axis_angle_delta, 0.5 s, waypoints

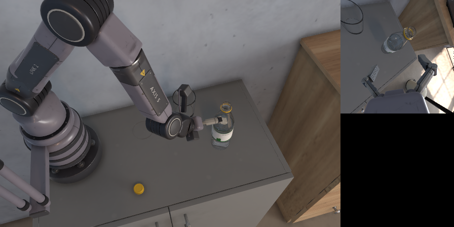R 425 -138 197, 62 25 -74, 78 -25 57, 92. Camera 261 -516 853, 10 56 -82, 97 -25 -6

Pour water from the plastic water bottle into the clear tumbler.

position: 1.9 0.2 -5.1; rotation: 0.81 0.30 -0.51 42.1
